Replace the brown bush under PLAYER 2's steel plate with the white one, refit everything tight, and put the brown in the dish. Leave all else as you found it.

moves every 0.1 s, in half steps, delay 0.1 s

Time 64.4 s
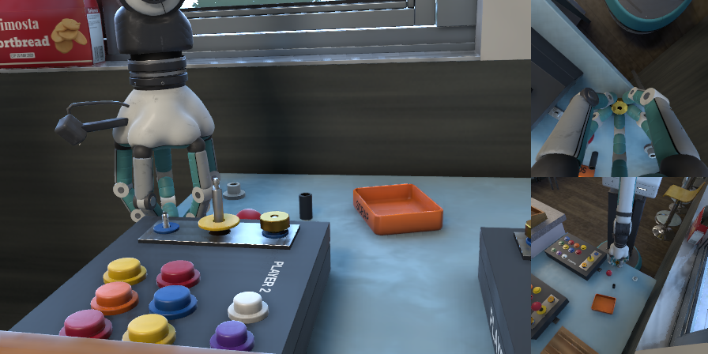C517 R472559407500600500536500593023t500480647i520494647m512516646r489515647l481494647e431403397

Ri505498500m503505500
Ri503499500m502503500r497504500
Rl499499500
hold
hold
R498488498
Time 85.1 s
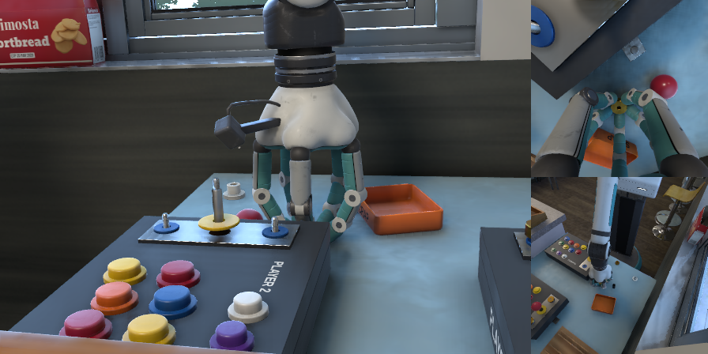C517 R510559397500600500523500597021t500480647i518494647m511515647r490514647l482494647e442420388

Rm500500499r500501499
Rt500499500i501500500m501500500r499501500l499500500
Rt500497500i503499500m502502500r498502500l497499500
Rt500494500i506498500m504506500r496505500l495498500
Rt500496500l496499500
Rm502503500
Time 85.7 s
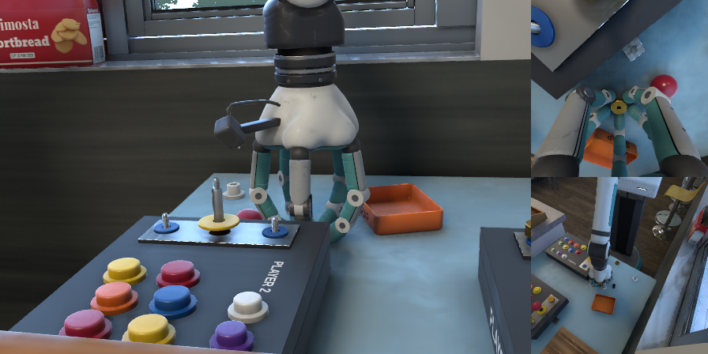C517 R510559397500600500524500597031t500475647i522493647m514519647r487518647l477492647e442420388

R498496498
R498486498
R500468498
R500440498
R498418498
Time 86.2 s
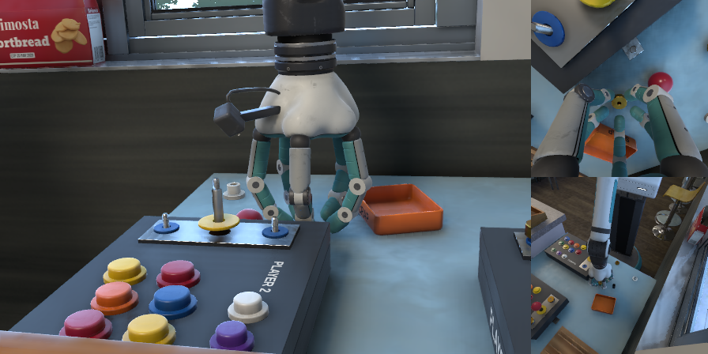C517 R510555397500600500524500597035t500474647i525492647m515521647r485521647l476492647e441417388

R498406498
R498410498
R498432498
R498458498
R498480498
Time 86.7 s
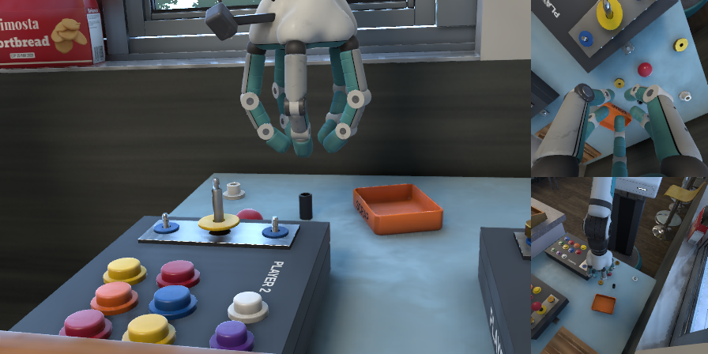C517 R509534397500600500524500597035t500474647i525492647m515521647r485521647l476492647e434404387

hold
R498498498
hold
Rl499500500
Rt500491503i513496504m505508503r494508503l487496504
Rt500470506i542486505m518524506r482524506l460487506
Rt500454504i565479496m530541503r470541503l438480497
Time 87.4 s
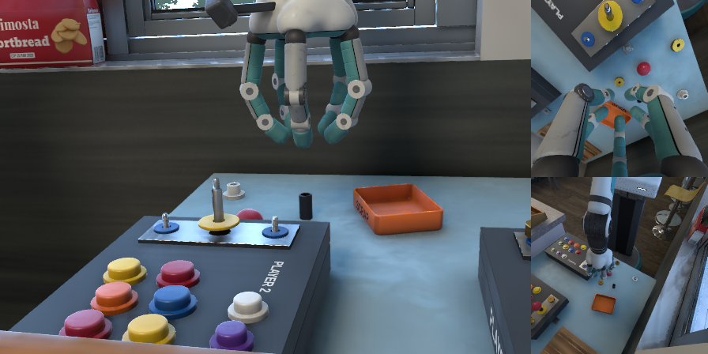C517 R510533397500600500524500597039t500472647i527491648m516522648r484522647l473491648e433403387

Rt500450497i564479485m531542497r469542497l434478483
Rt500466494i548485478m521529493r479530493l455485482
Rt500482495l478493488
Ri512496491m504506497r496506497l488496491
Ri506498495l491497492
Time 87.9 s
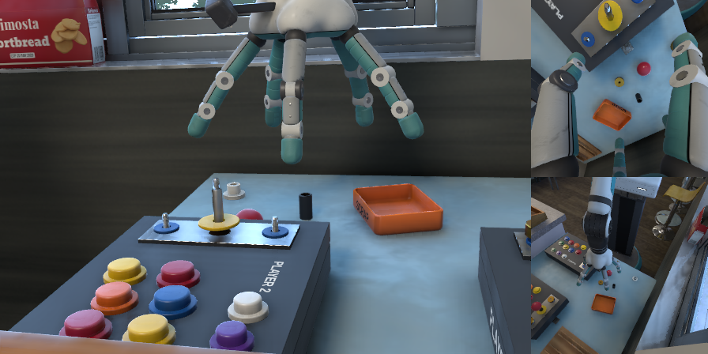C517 R510533397500600500524500597158t500412647i607466634m551570647r449571647l397466637e433403387

hold
R498496498t500503500m499498500r501498500
R498492496496500500500t500507500m497495500r503495500
R494488494494500500500t500509500m495493500r505493500
R487486487t500510500m494492500r506492500l499500500
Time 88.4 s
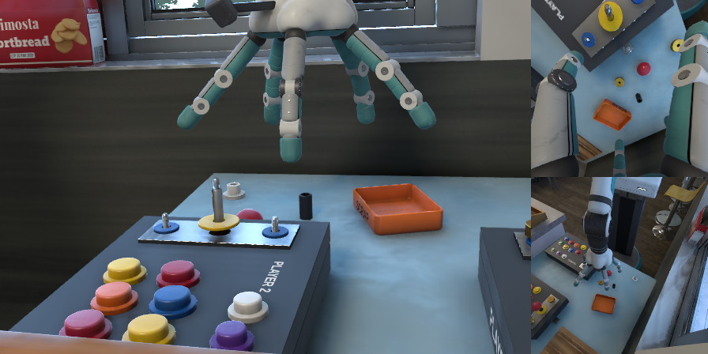C517 R510532397500600499524501597157t500413647i613464629m551570647r449570647l388464629e433403387

R478484478498500502500t500509500m494492500r506492500
R467486466t500507500m494492500r506492500
R458490457500500500500t500505500m494491500r506491500
R452494450t500505500m493491500r507491500
R450496448t500506500m493491500r507491500
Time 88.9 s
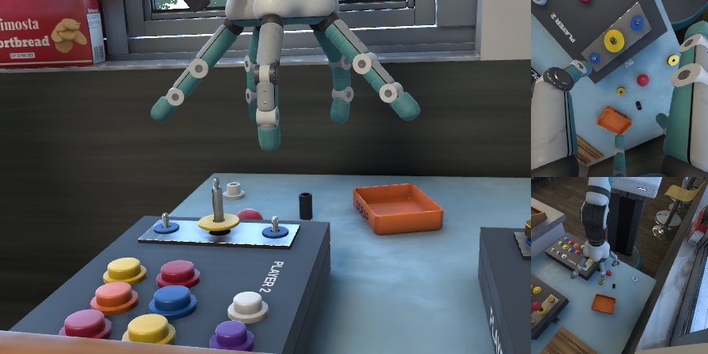C517 R503529390499600497524503597127t500427647i613464629m542557647r458557647l387463629e429397385

R450500448t500507500m493491500r507491500
R452504452t500508500m493491500r506491500
R458508457t500508500m493491500r507491500
R465512465t500508500m493491500r507491500
R478518478t500508499m493491497r507490497
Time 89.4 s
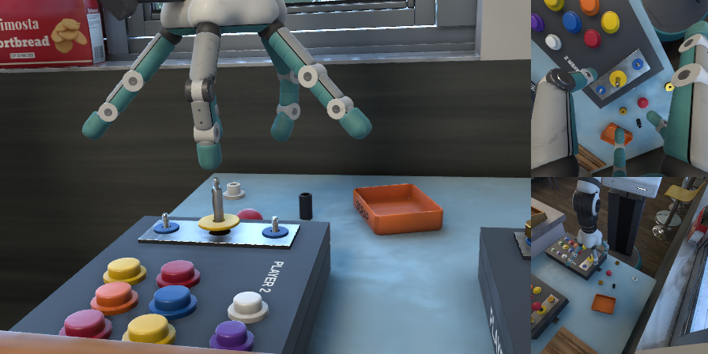C517 R491530378499600497524503597096t500438647i613464629m531543647r468544647l387463629e423391379

R487524487t500508499m493490493r507490493
R496534494t500509500m495492493r505492493
R498540498t500510500r503496495
R498540500t500511496m499499498
R498534500t500511492m500500499
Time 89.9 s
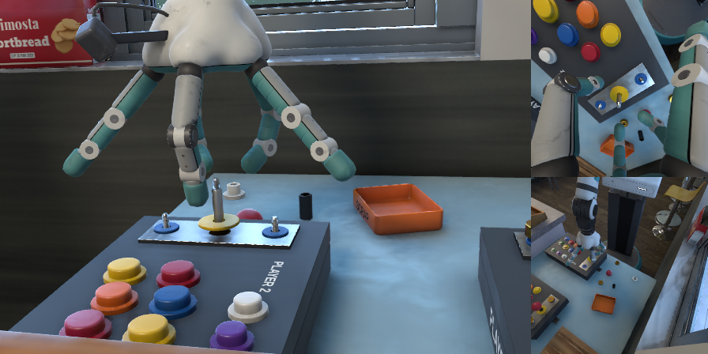C517 R488538374499600497523503597065t500452647i613464629m522530640r478530639l387463629e426394377

R498524498t500507499i499500501m497496497r503495498l501500501
R498514498t500500499i500500499m500500499r499500500l501500500
R498506498t500502498r499500500
Rt500501496m502502501r499502501l499500499
Ri502499498m501501501l498499498
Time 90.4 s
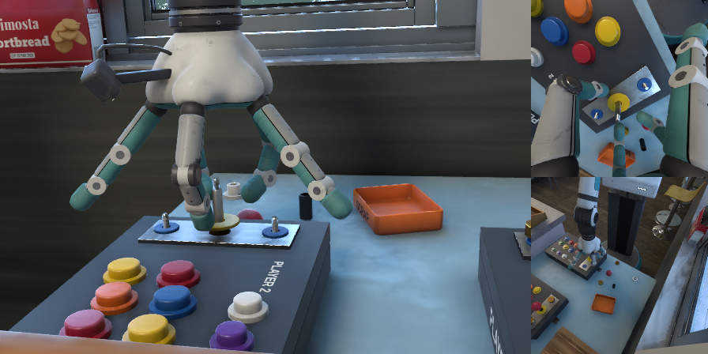C517 R488544375499600497524503597056t500461642i611464631m521528637r479528638l389464631e430398377

Ri502499498
Rl496499496
Ri504499496
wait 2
R500506500
R500514500
R498520498
R498522498
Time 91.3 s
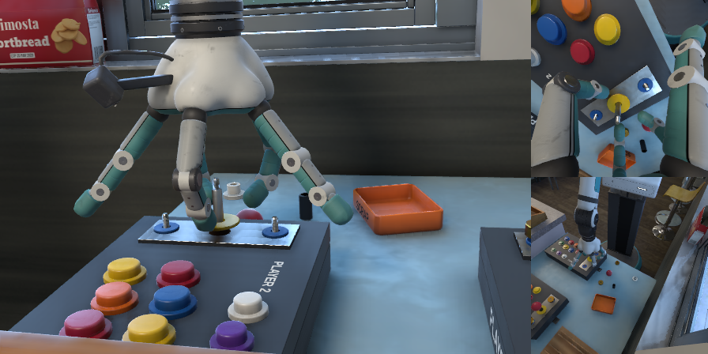C517 R488546375499600497524503597058t500463639i610465632m522530638r479530639l390464632e431399377

R498518498
R498512498
R498506498
hold
Rr499501501
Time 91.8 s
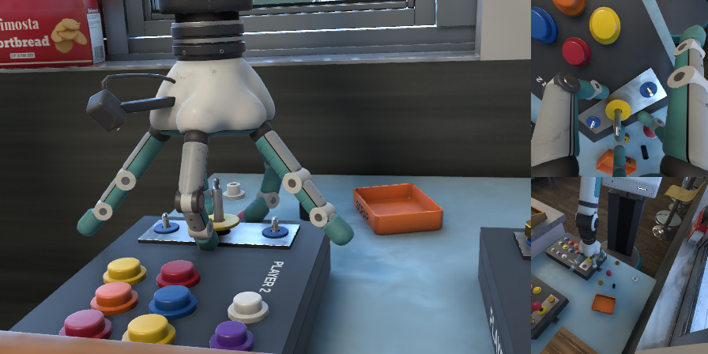C517 R488550375500600497523503597057t500463639i610465632m522529638r479529638l390464632e433402377

Rm500501501
Rt500502498i503499497m498499498r501500498l498499498
R498508498t500506494m496496495r503496495
R498510498t500509494m495493495r505494495
R498506498t500510496m494492497r506492497
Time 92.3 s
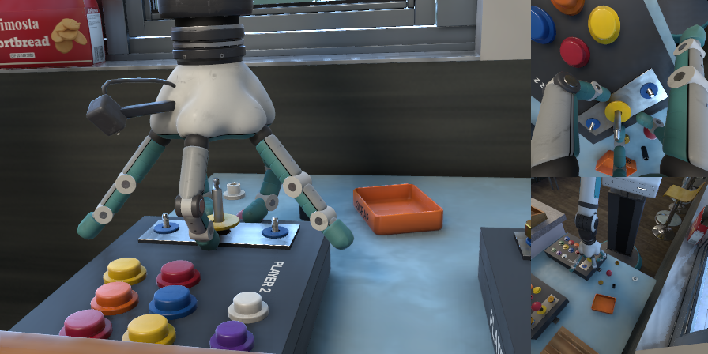C517 R488551375499600497523503597050t500467635i610465632m519527634r481527634l389464631e433402377

Rt500500502m500499500r500499500
Ri502499498m499498499r500498499l499500499
Rt500501501i498500501m499496498r501496498l503501502
Rt500501501i497501503m499497499r500497499l504501504
R496502498t500501501i497501502m500497499
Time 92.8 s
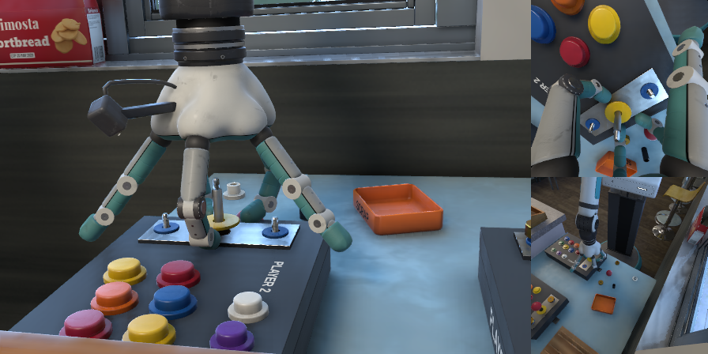C517 R488551375499600496524504597048t500468635i607465634m518527634r482527634l393465634e433403377

hold
R498502498
R498500498i496501503l502501501
Ri494502504
Rl503501502
Rt500502500l504501503
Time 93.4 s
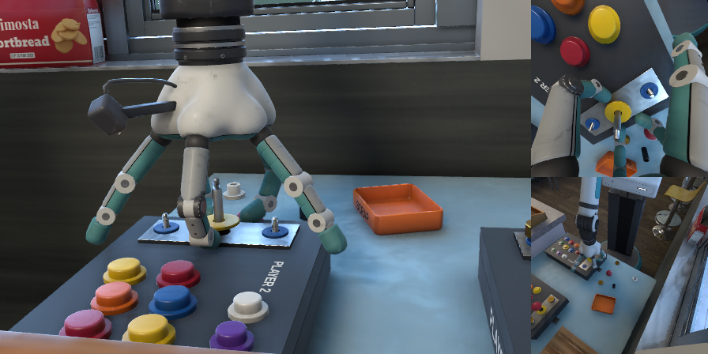C517 R488551375499600496524504597048t500468635i602467638m518526634r482526634l396466636e433402377

hold
hold
hold
R498498498
hold
hold
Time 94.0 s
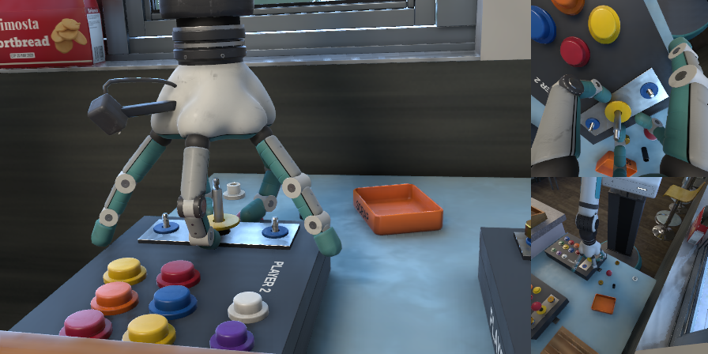C517 R488551375499600496524504597048t500468636i599468639m518526634r482526634l400467639e433402377

hold
R498498498
hold
Rt500503498m500496498r500496498
R498496498
Rt500504497
R498494498t500505497i499501501r500496498l501501501
R498492498t500506496i497501502m500496498l503501501
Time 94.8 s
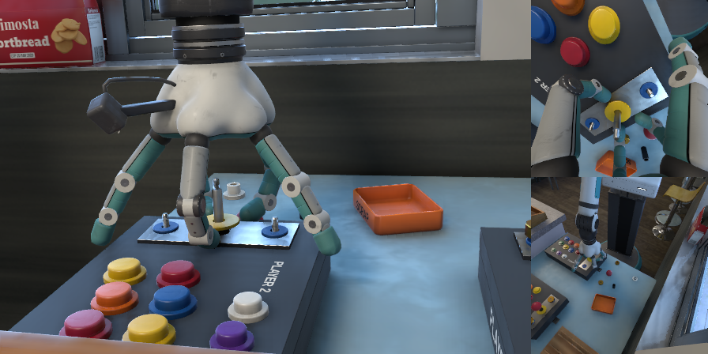C517 R488550375499600497523503597048t500467636i599468639m519526634r482526634l400467639e433402377

R498490498t500507496i495502503l503501502
R498492498t500507495i494502504m499495497r501495497l504501502
R498494498i494502503m499495498l506502503
hold
Ri497501501m500495498l505502503
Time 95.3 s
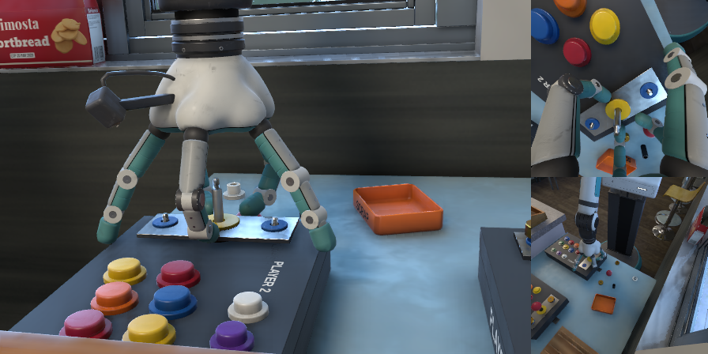C517 R488549375499600497524503597048t500467635i593470643m519526633r482526633l405469642e432401377

hold
Ri505498497r500495498l497499498
hold
Ri505498497l495498497
Ri505498497l495498497
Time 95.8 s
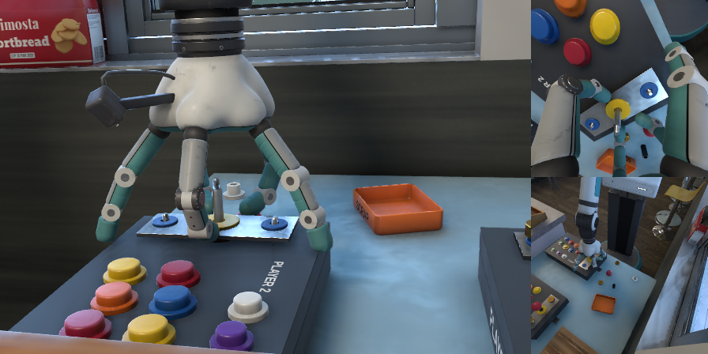C517 R488549375499600497524503597048t500467635i595469642m519526634r482526633l407470643e432401377

Ri505498497l495498497
Ri505499497l495499497
Ri505499496l496499497
Ri505499497l496499497
hold
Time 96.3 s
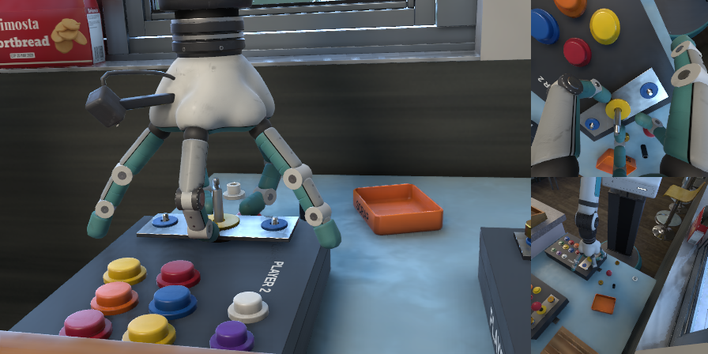C517 R488549375499600497524503597048t500467635i602467637m519526634r482526633l399467638e432401377

hold
R498488498
R498478498
R498468498
R498460498
R498456498
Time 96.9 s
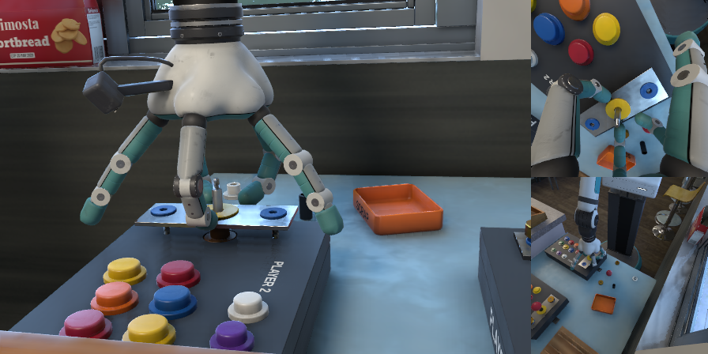C517 R488545375499600497523503597048t500467635i605466636m519526634r482526633l397467637e430399377

R498456498
R500456498
R500458502
R497462512
R494466529
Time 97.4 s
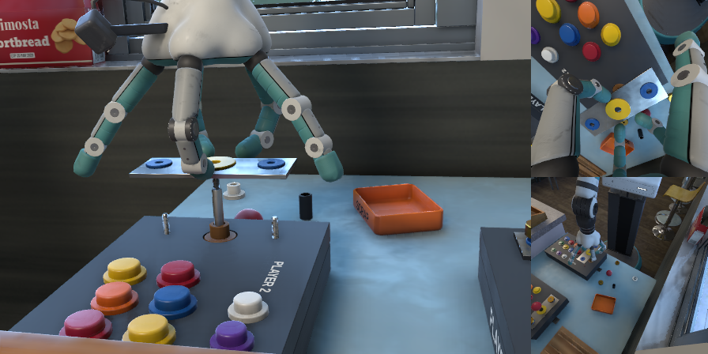C517 R488534375500600497524503597048t500467635i605466636m519526634r482526633l397467637e424392377

R494476553
R494488573
R493498583
R493502587
R491508587
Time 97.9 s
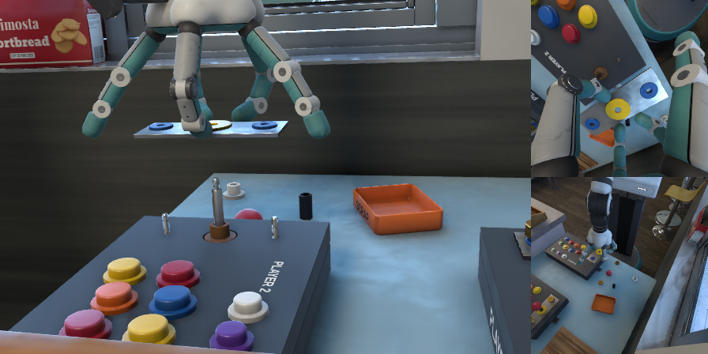C517 R487530390499600496524504597048t500467635i605466636m519526634r482526633l397467637e421390385

R491516585
R492526581
R494536577
R495552563
R494568547
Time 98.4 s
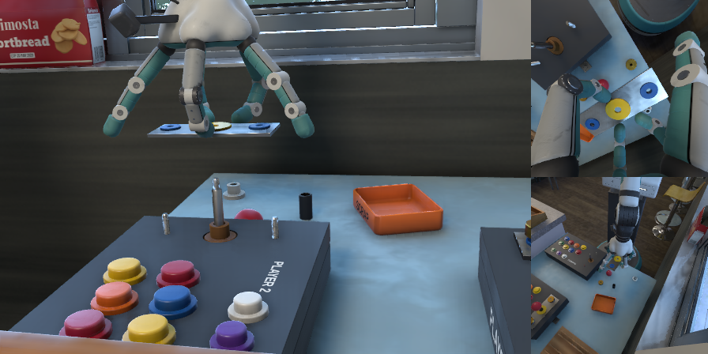C517 R485536413499600496524504597048t500467635i605466636m519526634r482526633l397467637e424395396

R496578524
R497578508
R498566498
R498550498
R498532498
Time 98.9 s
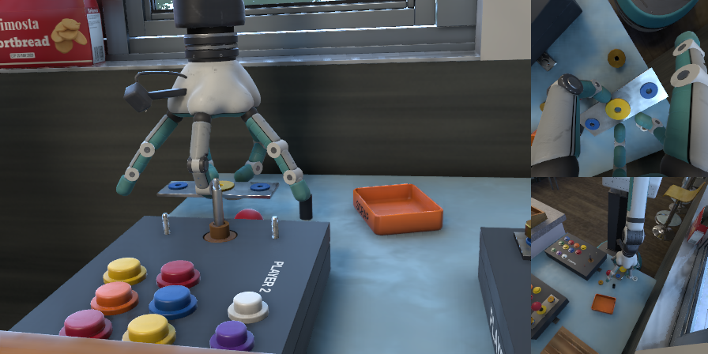C517 R485556420499600497524504597048t500467635i605466636m519526634r482526633l397467637e432408403

R498520498
R500514498
R500510498
R498506498
hold
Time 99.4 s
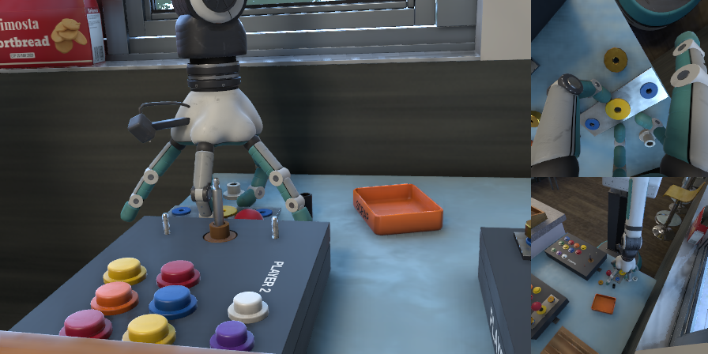C517 R485563420499600497524503597048t500467635i605466636m519526634r482526633l397467637e435413404

hold
Rt500504498i501500499m500497499r500497499l498499498
Rt500500501i499500500m500499500r501500500l501500500
Rt500499501i500500501m500501501r500501501l501500500
Rm501501502r499501502
Rt500499501m501501502r499501502
Rt500498503m502502503r498502503
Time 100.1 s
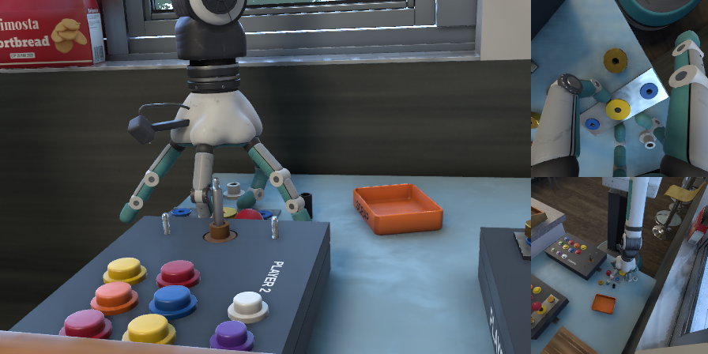C517 R485563420499600497523503597049t500467635i606466636m519527634r482527634l398467636e435413404

Rt500493506i500500499m504506507r496505507l499500500
Rt500493506i504499497m506507509r494507509l497499498
Rt500495504i506498495m507510510r492509510l496499498
Rt500498501i506498495m508511509r491510509l495499497
Rt500501498m509512507r490511507l496499497
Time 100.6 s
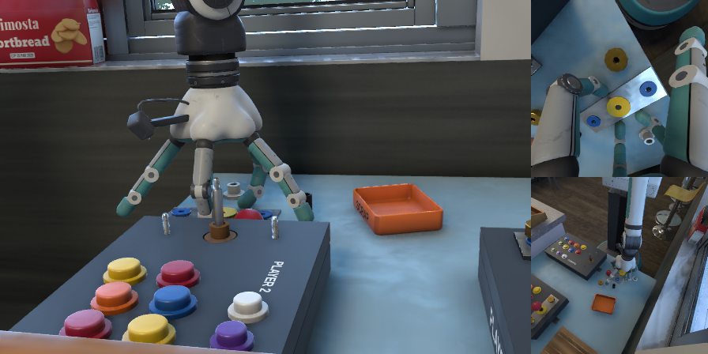C517 R485561420500600497523502597055t500460641i610465632m519527640r481527640l394466634e435412404

Rt500501500i502499498m510513506r489512506l495498496
Ri502499498m511514505r488513505
Rt500499502m511515505r487514505l497499497
R496508498t500498502m511515505r487514505
R496498498m511515505l499500499
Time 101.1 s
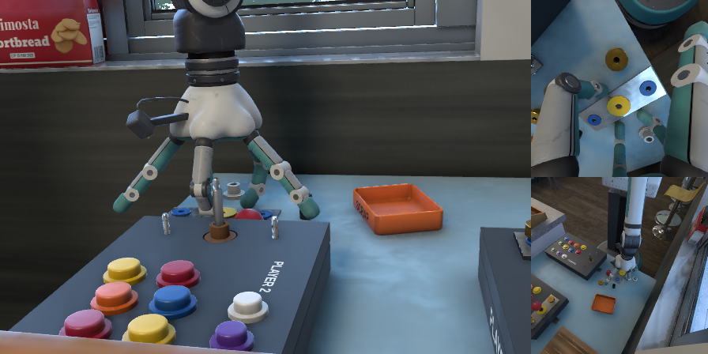C517 R485561419500600498523502597060t500461642i613464630m522530642r478531643l388464630e435411403

R498476500r489512504
R498450500r492509501
R498438500m498497498r503497498
R496448498m493491497r508492497
R498470498m493490496r508491497
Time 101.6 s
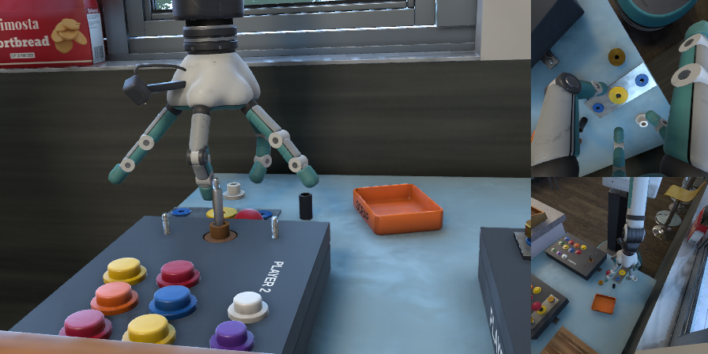C517 R485552420499600497523503597082t500459643i613463629m531543647r468542646l387464629e431405402

R500486498
hold
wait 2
Rt500498501i499500501m501501501r499501500l501500501
Rt500486505i492502506m508511505r493511504l507502506
Rt500469507i483505513m518525507r483524507l517505513
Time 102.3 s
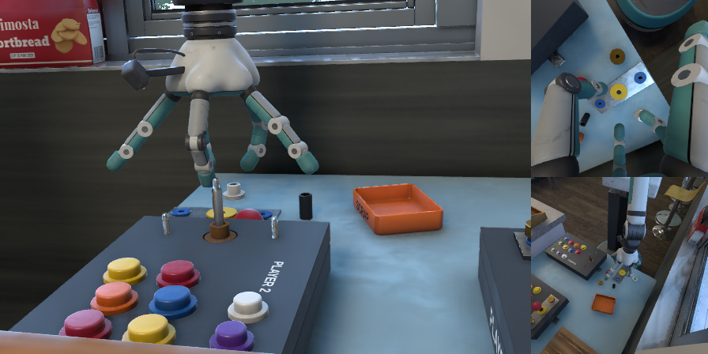C517 R485548420499600497523503597067t500459643i613463629m524533643r475533643l387464629e429403402

Rt500459503i477507514m522530504r476534503l523507515
Rt500466498i481507511m520528498r480528499l520507512
Rt500482497i488504506r488517497
Rt500493498
Rm502503499r498502499
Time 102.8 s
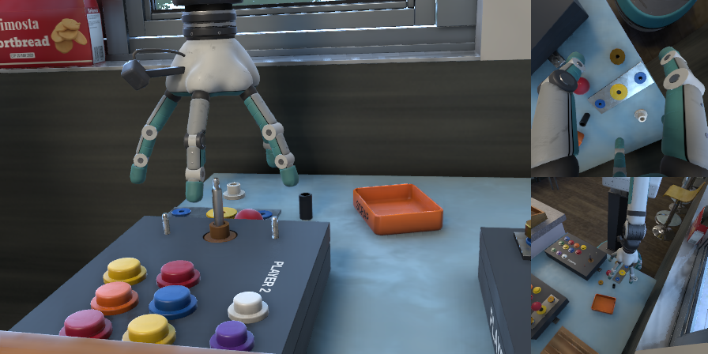C517 R485549420499600497524503597158t500411647i588472646m551570647r449571648l412472646e429403402

Rl501500500
R498496498502500500500t500507500i496501500m498497500r502497500l504501500
R498492496506500498500t500511500i493502500m495493500r504495500l507502500
R498484496506500498500t500511500i491503500m494492500r505493500l509503500
R498476498t500509500i491503500m494492500r506492500l509503500
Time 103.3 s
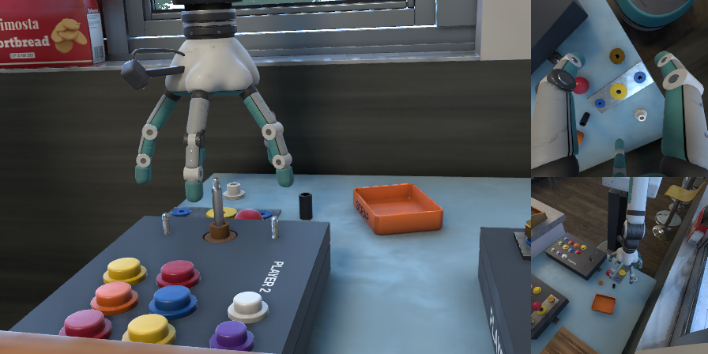C517 R485548420500600498524502597153t500417647i582473647m550569647r450569647l418474647e429402401

R500466498t500506500i490503500m494492500r506492500l510503500
R497458492t500505500i490503500m494491500r506492500l510503500
R499454482t500504500i490504500m493491500r506492500l510503500
R500456470t500505500i490504500m493491500r506492500l510503500
R501460458t500506500i490504500m493491500r506492500l510503500
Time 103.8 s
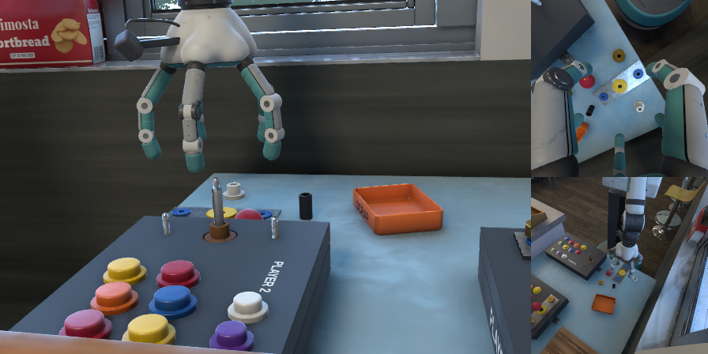C517 R485539418500600500523500597124t500428647i566478647m540555647r459557647l434479647e425396398

R502466448t500508500i490503500m494491500r506491500l511503500
R501472442t500508500i489503500m494491500r506491500l511503500
R503478438t500508500i489503500m493491500r506491500l511504500
R503484436t500508500i489504500m493490500r506491500l511504500
R501490436t500508500i489504500m493490500r507491500l511504500
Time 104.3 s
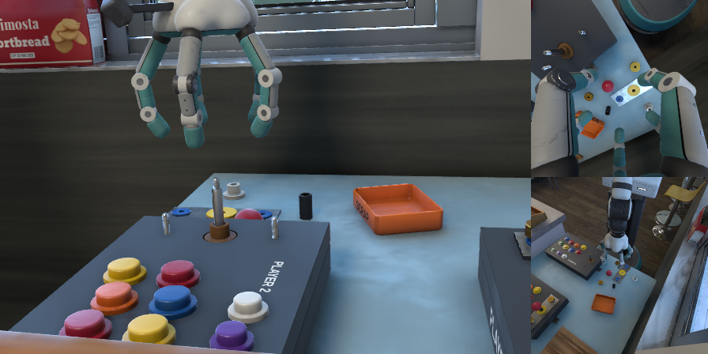C517 R486531405500600500523500597095t500439647i551484647m530542647r468544647l450483647e421390391

R503492436500500500500t500509500i489504500m493490500r507491500l511504500
R503492434t500510500i489503500m493491500r507490500l511504500
R503494434t500511500i489503500m493491500r507490500l511503500
R501498436t500511499i489503499m493491499r507490499l511503499
R501502440t500511499i489504499m493490499r507491499l511503499
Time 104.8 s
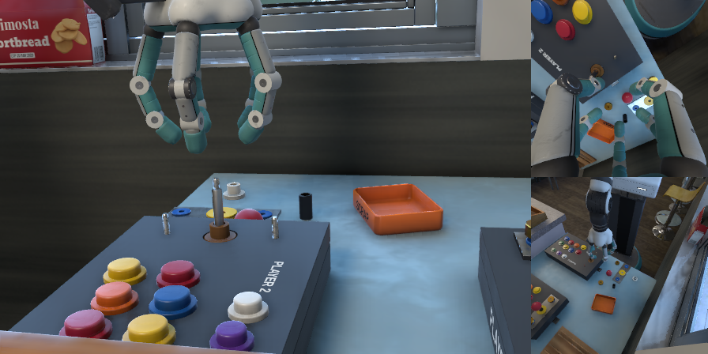C517 R487529389500600500523500597065t500452647i536488647m521529647r477532647l464489647e421389382

R502504446t500511500i494502500m497496500r507491500l506502500
R503510456t500511500i495502500m498496500r503496500l505502500
R501516468t500511500i495502500m498498500r503496500l504502500
R498522480t500505500i496501500
R497528492t500505500m499499500
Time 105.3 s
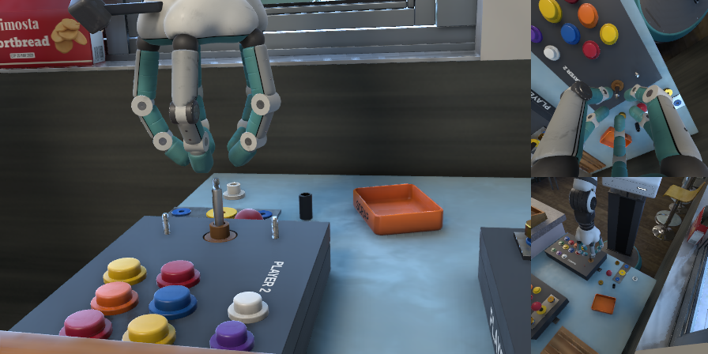C517 R488532375500600500523500597034t500472647i523493647m514519647r486520647l477493647e422391376

R498532498t500503499i495501498m498496498r503496498l505501498
R500530498t500511495i485505492m491487492r509487492l515505492
R498524498t500502500i501500500m500500501r500501500l500500501
R498514498t500503499i496502498m498497499r502496498l504501498
R498508500t500497503i508498504m505507504r495507504l493497504
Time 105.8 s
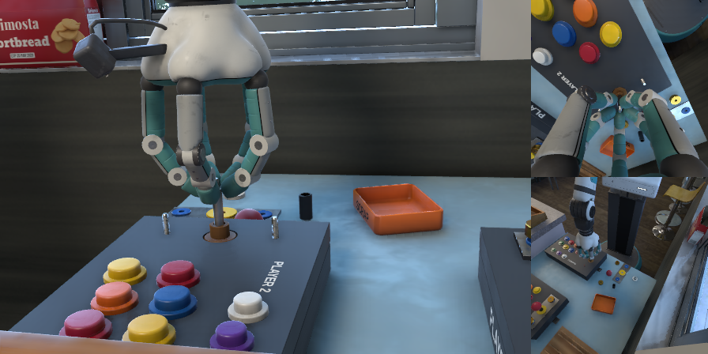C517 R488540374500600500523500597015t500481644i513496643m508511643r492511643l487496643e427395376

hold
R498498498t500498501
Rr499502501
hold
Rl499500500
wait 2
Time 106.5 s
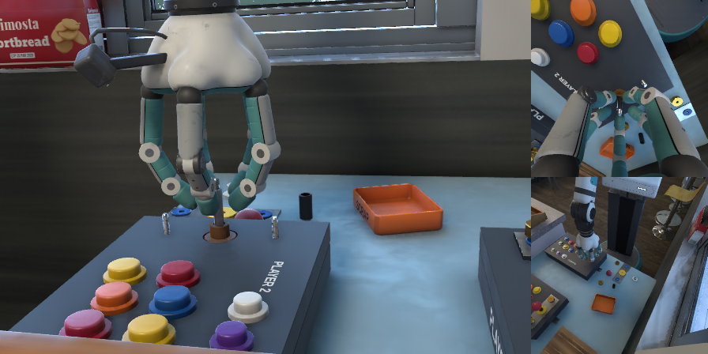C517 R488541374500600500523500597028t500478646i521494647m513518647r487518647l479493647e427396376

R498506498
R498514498
R498522500
R498526500
R498524498
R498516498
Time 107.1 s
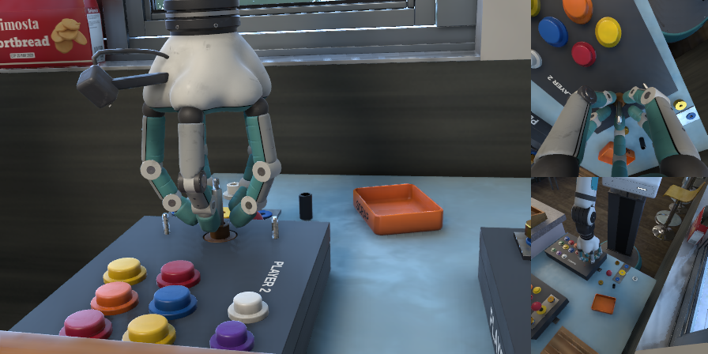C517 R488545374500600500523500597028t500478646i521494647m513518647r487518647l479493647e430398376

R498508498
hold
hold
Rt500501500i498500500m499499500r501498500l502501500
Rt500504500i495501500m497496500r503496500l505502500
Rt500504500r503496500
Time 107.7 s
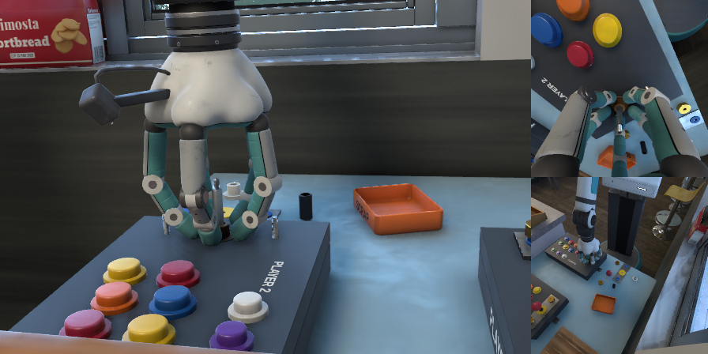C517 R488548374500600500523500597028t500478646i521494647m513518647r488518647l479493647e431400376

Rt500504500i495502500m497496500r503495500l505502500
Rt500504500i495502500m497496500r503495500l505502500
Rt500504500i495502500m497496500r503495500l505502500
Rt500504501m497495500r500499500l506502500
Rt500502499i496501498m498497498r503496498l504501498
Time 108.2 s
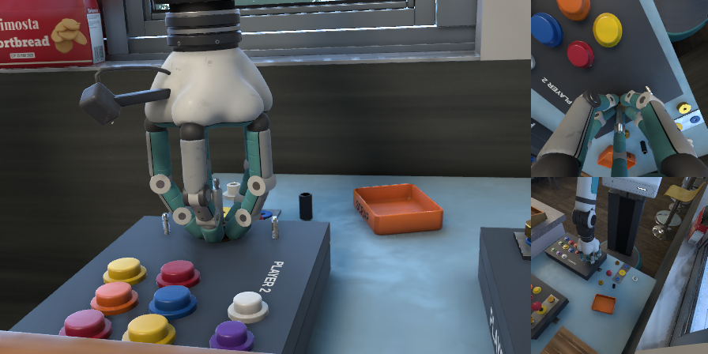C517 R488547374500600500523500597015t500484647i514495648m509513647r491512648l486496647e431400376

Rt500505496i491503494m495493494r506492494l508503494
Rt500508494i487504491m492490491r508488491l513504491
Ri487504492m492489492r508488492
R498496498t500507496r507489493
R498492498m494490494
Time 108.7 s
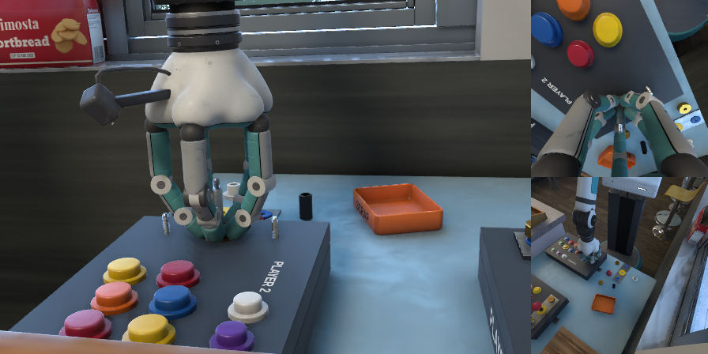C517 R488548374500600500523500597012t500486646i513495646m508512646r492511647l487496647e431400376

R498490498
R498488498
hold
hold
hold
